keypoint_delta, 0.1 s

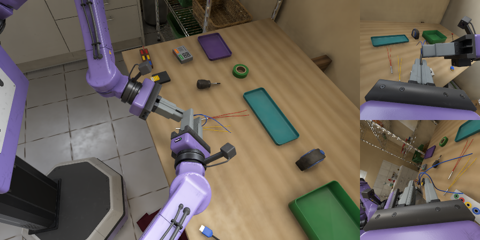R 45 503 321, 7 22 97, 62 75 -22, 26. L 9 517 341, 89 37 -26, -26 -7 -96, 5. Camera 676, 2 85 53, 100 -3 0

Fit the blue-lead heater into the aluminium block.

R500502506500499501500499501 L500500500501500504499499495
